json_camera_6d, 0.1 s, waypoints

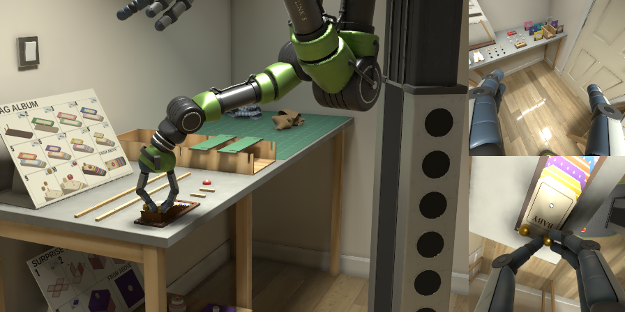R -186 121 1600, 1 97 23, 99 -4 13, 8, tips 0 -13 145, 12 12 146, -12 12 147. L -141 -216 984, -73 64 -23, -47 -22 85, 126, tips 0 75 145, 12 -74 147, -12 -74 147. Base. Camera 547, 0 -97 -24
{"right": {"position": [-0.186, 0.121, 1.600], "rotation": [-0.131, -0.231, 0.964, 0.991, -0.039, 0.126], "gripper": 0.008, "thumb": [0.000, -0.013, 0.145], "index": [0.012, 0.012, 0.146], "middle": [-0.012, 0.012, 0.147]}, "left": {"position": [-0.141, -0.216, 0.984], "rotation": [-0.498, -0.733, -0.463, -0.470, -0.221, 0.855], "gripper": 0.126, "thumb": [0.000, 0.075, 0.145], "index": [0.012, -0.074, 0.147], "middle": [-0.012, -0.074, 0.147]}, "base": [0.000, 0.000, 0.000]}

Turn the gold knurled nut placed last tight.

{"right": {"position": [-0.186, 0.120, 1.601], "rotation": [0.258, -0.227, 0.939, 0.966, 0.053, -0.252], "gripper": 0.000, "thumb": [0.000, -0.010, 0.144], "index": [0.012, 0.009, 0.146], "middle": [-0.012, 0.007, 0.145]}, "left": {"position": [-0.141, -0.215, 0.984], "rotation": [-0.503, -0.726, -0.470, -0.473, -0.224, 0.852], "gripper": 0.126, "thumb": [0.000, 0.075, 0.145], "index": [0.012, -0.074, 0.147], "middle": [-0.012, -0.074, 0.147]}, "base": [0.000, 0.000, 0.000]}
